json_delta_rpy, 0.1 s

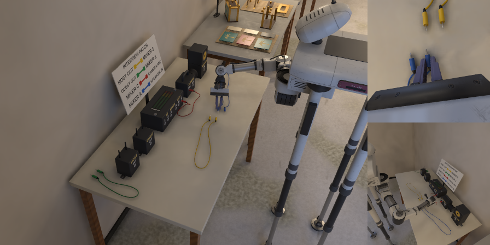R 622 -139 15, -15 47 -87, 95 31 0, 10. Base. Camera 138 1508 1361, 30 -70 -65, -92 -40 0

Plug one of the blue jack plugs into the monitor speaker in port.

{"arm": {"position": {"x": 0.7, "y": -1.9, "z": 10.0}, "rotation": {"roll": 0.1, "pitch": 0.0, "yaw": -0.4}, "grip": 0.00}}
